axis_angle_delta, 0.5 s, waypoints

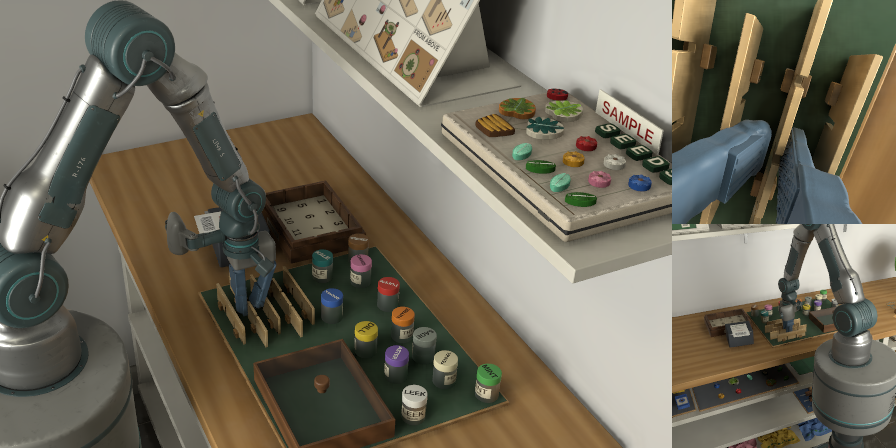R 402 -176 36, 0 -1 -100, -79 61 0, 12. Base. Camera -811 -1006 1201, 74 39 -56, 47 -88 1

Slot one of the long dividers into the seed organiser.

position: 0.1 -0.1 -0.4; rotation: 0.36 -0.08 0.93 0.6; gripper: 0.0
base: 0.1 0.0 0.0
